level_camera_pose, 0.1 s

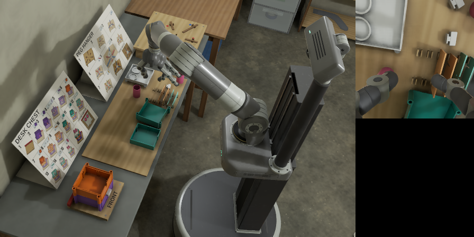R 17 1487 1481, 0 100 0, 98 0 -19, 48, tips 0 -37 175, 30 125 157, 0 35 178, -30 124 157. Base. Camera 1608, 7 77 63, 100 -9 0
R504872620500600500598500481048t500500500i500500500m500500500r500500500 B500500500

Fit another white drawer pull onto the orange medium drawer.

R516876626500600500599500483048
